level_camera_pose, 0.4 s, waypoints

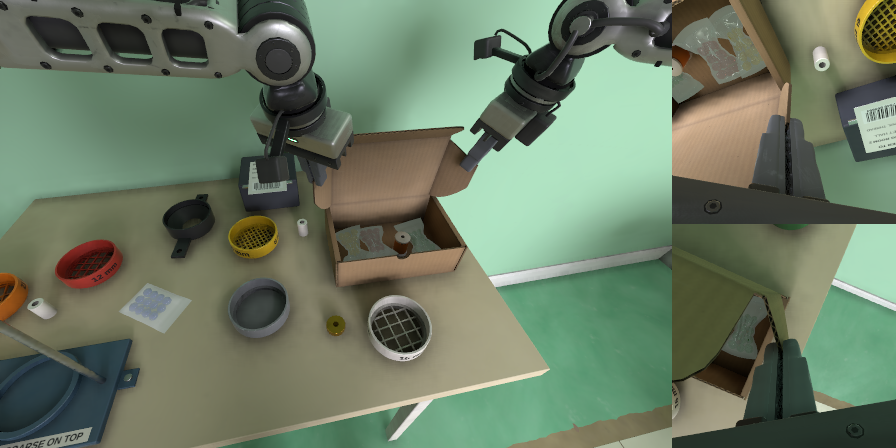R 217 251 393, -18 95 26, 70 -6 71, 2. L -29 251 352, 11 93 35, -89 -7 45, 2. Base. Head 1 45. Camera 427, 0 71 70, 100 0 0
R554563348482595526570494571002 L493563338511593535411493545002 B500500500 E500500

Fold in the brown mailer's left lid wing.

R551564343488592538592496539000 L498564335499589545400495507000 E501500
